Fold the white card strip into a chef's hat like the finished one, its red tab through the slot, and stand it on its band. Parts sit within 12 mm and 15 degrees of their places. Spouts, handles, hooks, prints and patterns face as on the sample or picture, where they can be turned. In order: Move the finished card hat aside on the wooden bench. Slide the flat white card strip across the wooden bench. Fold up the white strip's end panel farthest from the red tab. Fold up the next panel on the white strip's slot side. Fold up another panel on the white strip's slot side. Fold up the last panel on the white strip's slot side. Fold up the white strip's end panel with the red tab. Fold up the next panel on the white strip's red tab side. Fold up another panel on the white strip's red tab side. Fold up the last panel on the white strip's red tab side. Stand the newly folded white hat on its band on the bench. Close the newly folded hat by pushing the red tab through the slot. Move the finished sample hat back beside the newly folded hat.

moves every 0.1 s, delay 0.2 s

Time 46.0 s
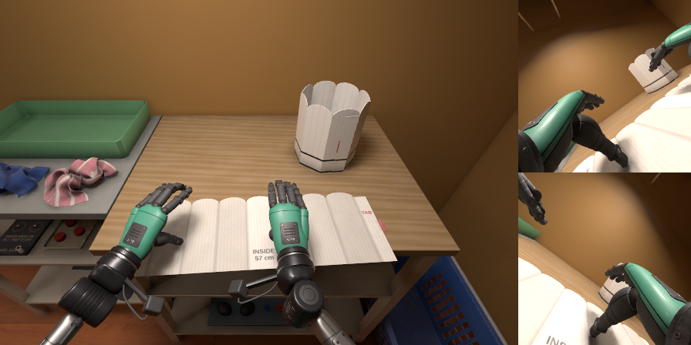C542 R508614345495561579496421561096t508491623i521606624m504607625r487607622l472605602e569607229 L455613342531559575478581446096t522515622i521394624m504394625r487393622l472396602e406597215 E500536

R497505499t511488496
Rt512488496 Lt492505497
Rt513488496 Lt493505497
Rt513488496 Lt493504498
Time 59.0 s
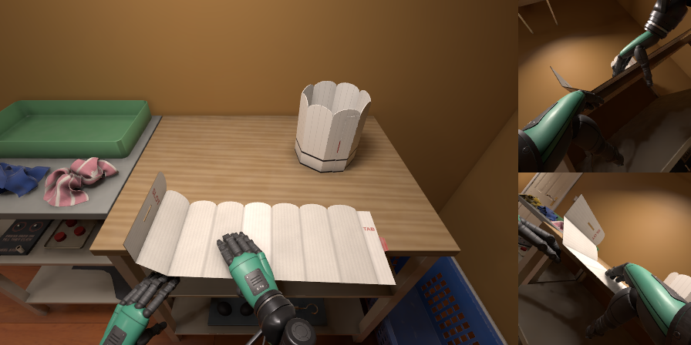C542 R483636323466574559463432564096t515488623i521607624m504608625r487607622l472605602e575606227 L448649308538559572472581448096t515512623i521395624m504394625r487393622l472396602e414594194 E500536

Ri500498501 L505478502
Rm500497500 L504472502
L502472503
L505472517
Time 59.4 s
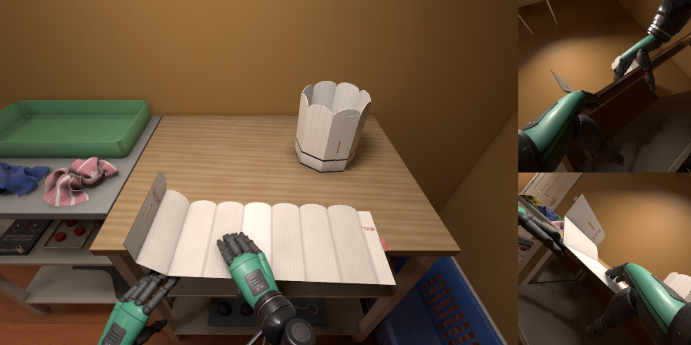C542 R483636323466574559463432564096t515488623i521607624m504608625r487607622l472605602e575606227 L449644308538559572472581448096t515512623i521395624m504394625r487393622l472396602e413592193 E500536

Ri500497501m500497501 L510473532
L515476539i501499500
Rm500496501 L518481535
L520486521i501498500
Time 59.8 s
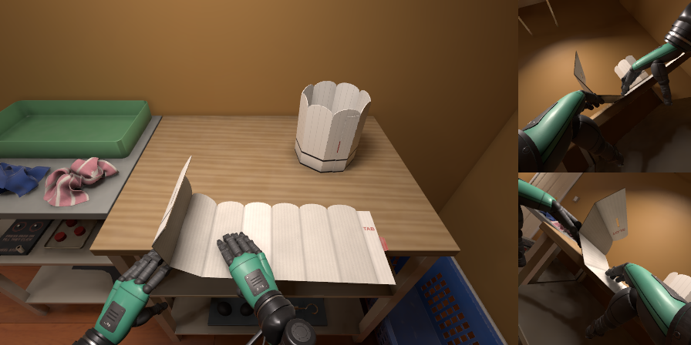C542 R483636323466574559463432564096t515488623i521607624m504607625r487607622l472605602e575606227 L451633315538559572472581448096t515512623i520395624m504394625r487393622l472396602e409591195 E500536

L520490507
Ri501497501 L517494500
L513496499i501497499
L509498499
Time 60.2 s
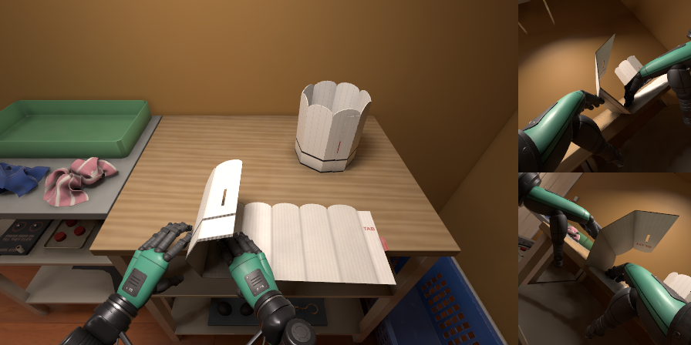C542 R483635323466573559463432564096t515488623i521606624m504607625r487607622l472605602e575606227 L459627325538559571472581448096t515512623i521396625m504394625r487393622l472396602e409595202 E500536

Ri500497501 L506500500i501496499
L503500500
L500500500
L495500500
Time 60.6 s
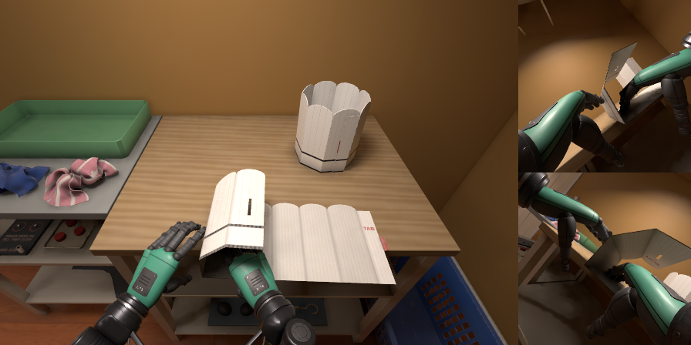C542 R483635323466573559463432564096t515488623i521606624m504607625r487607622l472605602e575606227 L463626324538559572472581448096t515512623i521394624m504394625r487393622l472396602e411596202 E500536

Rm500496501 L490501500i500498499
Ri500496501 L487504500
L487507500
Rm501496501 L487509498
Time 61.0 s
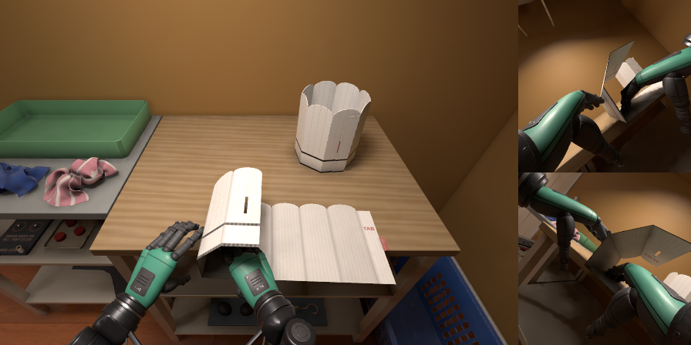C542 R483635323466573559463432564096t515488623i521606624m504607625r487607622l472605602e575606227 L462626324538559572473581448096t515512623i521394624m504394625r487393622l472396602e410595202 E500536

L488510494i500497499
Ri500495501 L489511486i500498499
R501500499i500494501 L490513478
R503486500i500493502m500496501 L492515473
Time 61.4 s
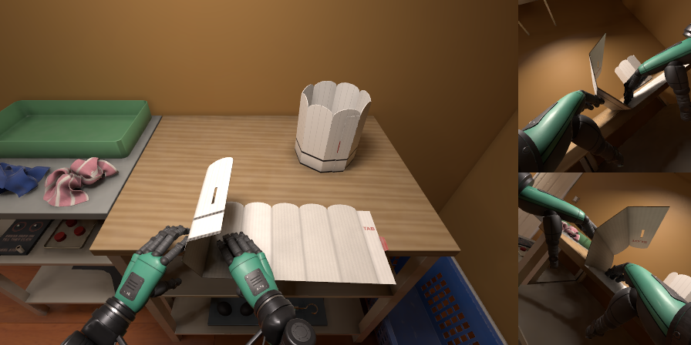C542 R483635323466573559463432564096t515488623i521606624m504606625r487607622l472605602e575606227 L456629323538559572472581448096t515512623i521395625m504394625r487393622l472396602e409594201 E500536

R505473500i500491503 L494517472
R506473500i500499501m500501500 L500523476
R509484500i500506499m500503499 L506529483
R522494501i500508498 L507531488
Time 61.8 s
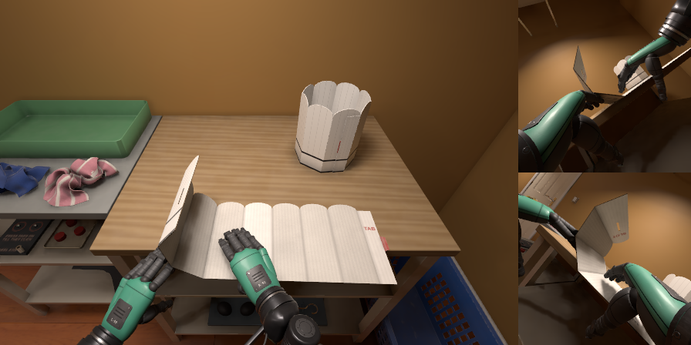C542 R484630323466574559463432564096t515488623i521599626m505603626r487607622l472605602e579604230 L453635313538559572472581448096t515512623i521394624m504394625r487393622l472396602e411591194 E500536

R535500500e525488489 L506528491
R540507500e524488483 L511520493
R535511500e516491483 L519511496
R520516500e503498485 L527504498
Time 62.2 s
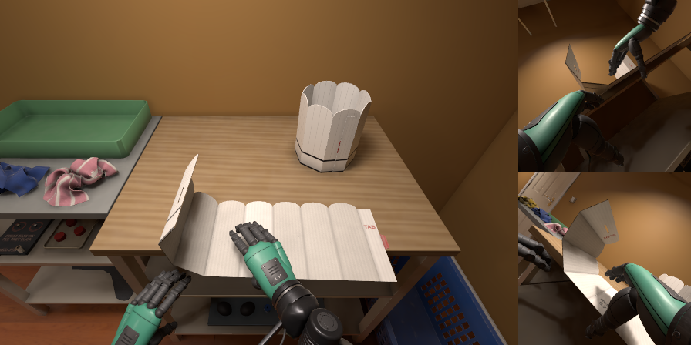C542 R493626323466574558463433564096t515488623i521605624m504606625r487607622l472605602e588600230 L455648307538558572473581448096t515512623i521394624m504394625r487393622l472396602e417594193 E500536

R507518500e492504487 L531500501
R500517500e487507489 L521496505
R499514500e488506491 L508493507
R500508500e493503495 L501494505
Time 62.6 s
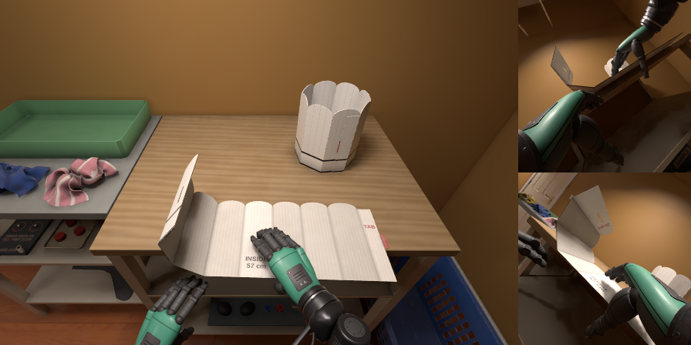C542 R502632323466574558463433564096t515488623i521605624m504606625r487607622l472605602e590599223 L465651306538559572472581448096t515512623i521394624m504394625r487393622l472396602e423596193 E500536

R500503500499500500500e497501498
hold
hold
Rm499499501
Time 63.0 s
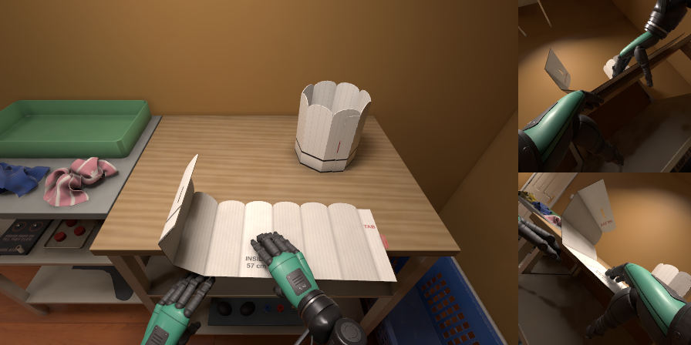C542 R503636323466574558463433564096t515488623i521607624m504607625r487607622l472605602e587600221 L467649308538559572472581448096t515512623i521394624m504394625r487393622l472396602e423597194 E500536

Ri500498501m499498501
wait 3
L502489502
Ri500497501m500497501 L504478503
L504472502
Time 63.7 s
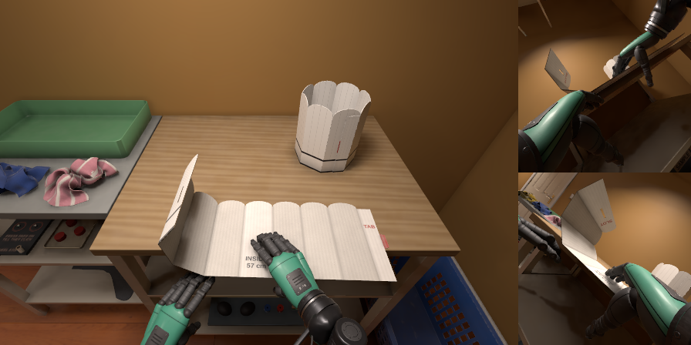C542 R503636323466574558463433564096t515488623i521607624m504607625r487607622l472605602e587601221 L467649308538559572472581448096t515512623i521394624m504394625r487393622l472396602e423597194 E500536

L502472504
L505472518
Ri500497501 L510474532
Rm500497501 L515477538i500500501
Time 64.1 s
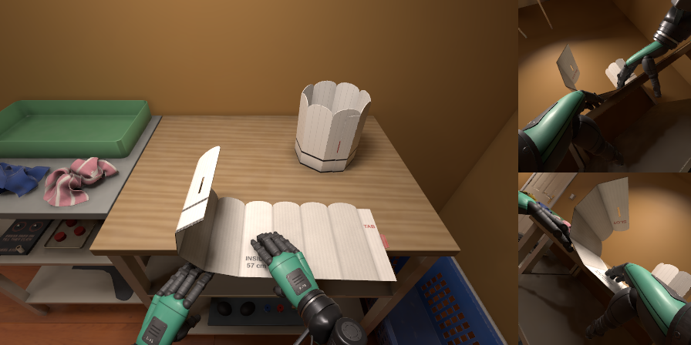C542 R503635323466574558463432564096t515488623i521606624m504607625r487607622l472605602e587601221 L468638309538559572472581448096t515512623i521394624m504394625r487393622l472396602e420594191 E500536

L518481534
R500502499 L521485521
Rm500497500 L522489507
L519494500i501497499
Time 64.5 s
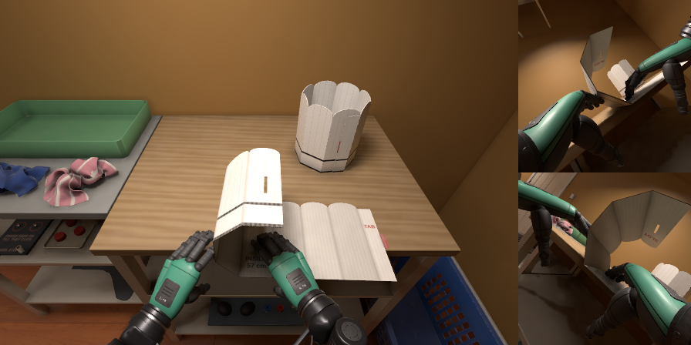C542 R503635323466574558463432564096t515488623i521606624m504607625r487607622l472605602e587601220 L474629323538559572472581448096t515512623i521395625m504394625r487393622l472396602e418599202 E500536

Ri500497501m500496500 L514497499
L509498500i501496499
L506499500
L503500500
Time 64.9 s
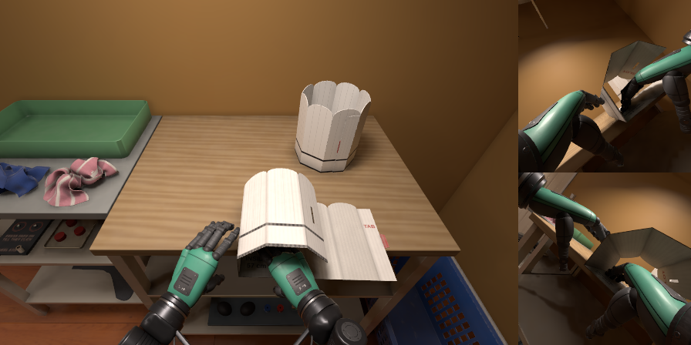C542 R502635323466574558463433564096t515488623i521606624m504607625r487607622l472605602e587601221 L482626325537559572473581448096t515512623i521395625m504394625r487393622l472396602e422601204 E500536

hold
Rm500496501 L495500500
Ri500496501 L490500500
L487503500
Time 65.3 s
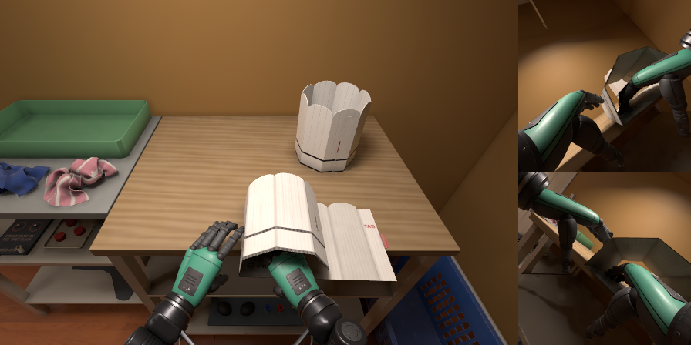C542 R503635323466574558463433564096t515488623i521606624m504607625r487607622l472605602e587601221 L483626325538559572473581448096t515512623i521393624m504394625r487393622l472396602e423601204 E500536

L486506500
Ri501496501 L486508500i500501500
Ri501495501m500496501 L488509498
Ri500494501 L489511489
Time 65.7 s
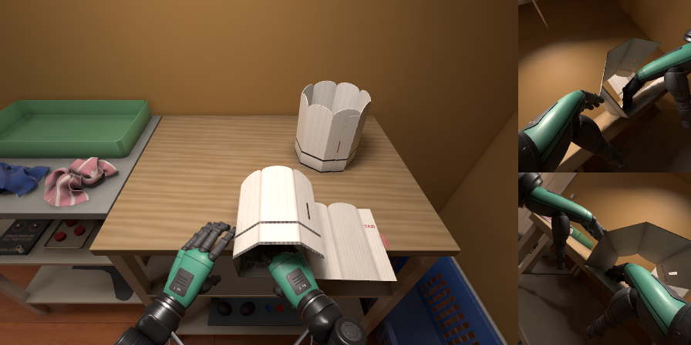C542 R503635323466574558463433564096t515488623i521606624m504606625r487607622l472605602e587601221 L478627325538559572472581448096t515512623i521393624m504394625r487393622l472396602e420600203 E500536

Ri500493502 L490512480e503493482
Ri500490503 L491515473e506491477
Ri500488504 L492515473e507491478
Rm500497501 L496510482
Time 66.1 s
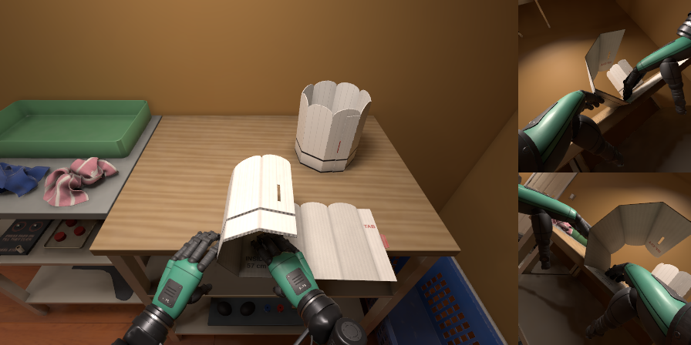C542 R503635323466574558463432564096t515488623i521605624m504606625r487607622l472605602e587601220 L474631320538559572472581448096t515512623i521394624m504394625r487393622l472396602e420598199 E500536

Ri500488503 L499504494
hold
hold
Rm500499500
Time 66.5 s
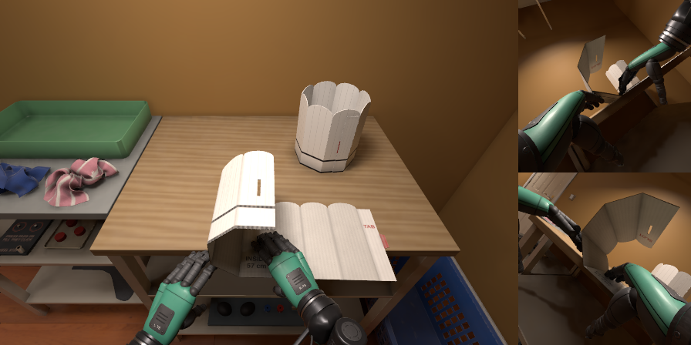C542 R502635323466574559463432564096t515488623i521603625m504605626r487607622l472605602e587601221 L471636313538559572472581448096t515512623i521394624m504394625r487393622l472396602e422596193 E500536

hold
Ri499489502
L501499500
Rm500499500
Rm500499500
Rm501500500
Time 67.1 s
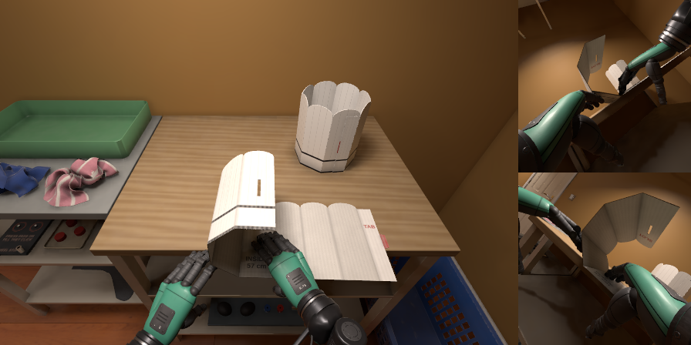C542 R502635323466573559463432564096t515488623i521602625m504605626r487607622l472605602e587601220 L472636313538559572472581448096t515512623i521394624m504394625r487393622l472396602e422596193 E500536

Rm500501500
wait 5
Ri500489503
hold
hold
hold
hold
Le490499504
Ri500489502 Le482497507
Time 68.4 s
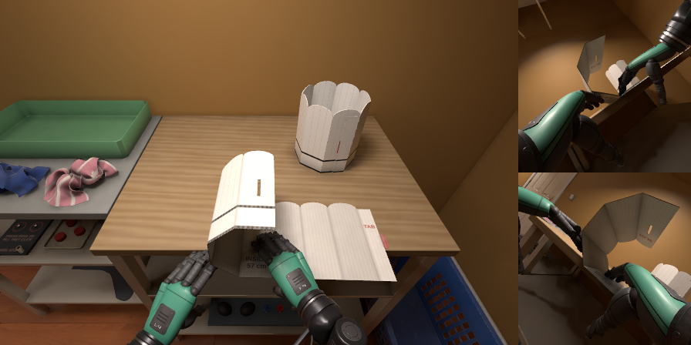C542 R502635323466574559463432564096t515488623i521603625m504606626r487607622l472605602e587601220 L472636313538559572472581448096t515512623i521394624m504394625r487393622l472396602e422596193 E500536

Le480497509
Le482496509
Le483496509
Le483496509
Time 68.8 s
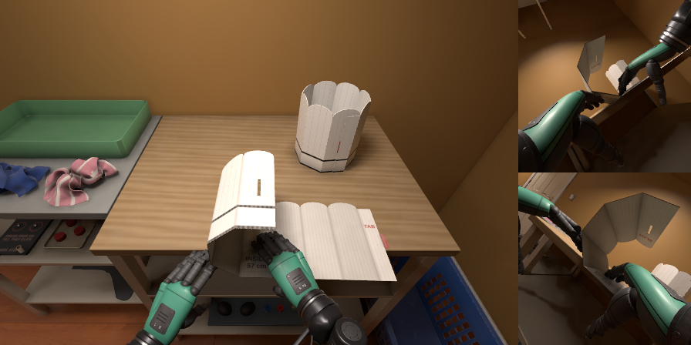C542 R502635323466574559463432564096t515488623i521603625m504606626r487607622l472605602e587601220 L472635313538559572473581448096t515512623i521394624m504394625r487393622l472396602e416595196 E500536

Ri500489503 Le483496510
L500500500e483495511
Le483495512
Le483495514
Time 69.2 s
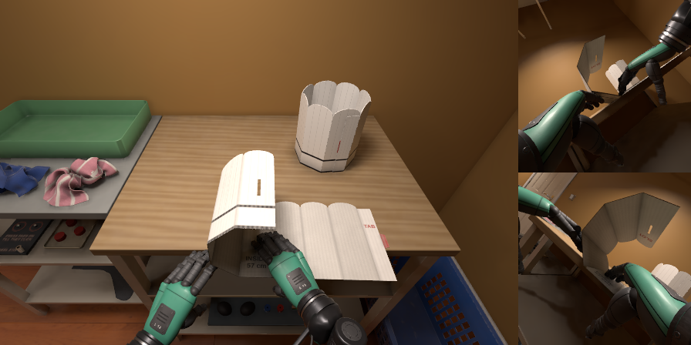C542 R502635323466574559463432564096t515488623i521603625m504606625r487607622l472605602e587601221 L472635313538559572473581448096t515512623i521394624m504394625r487393622l472396602e409593200 E500536

Le482494515
Le482493517
Le481492519
Le481491521
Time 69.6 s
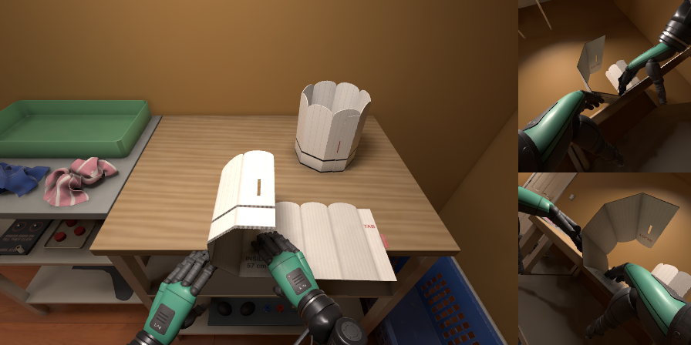C542 R502635323466574559463432564096t515488623i521603625m504606625r487607622l472605602e587601220 L472635313538559572473581448096t515512623i521394624m504394625r487393622l472396602e402591205 E500536

Le482490523
Le483490525
Le483489526
Le485489527
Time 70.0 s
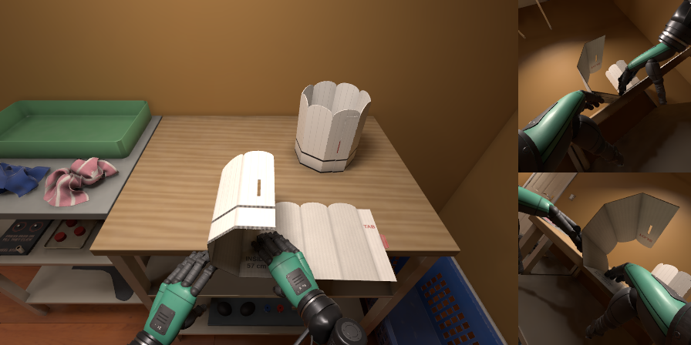C542 R502635323466574559463432564096t515488623i521603625m504606626r487607622l472605602e587601220 L472636313538558572473581448096t515512623i521394624m504394625r487393622l472396602e394588214 E500536

Le487489527
Le489489526
Le491489526
Ri499489502 L500500500e492489525
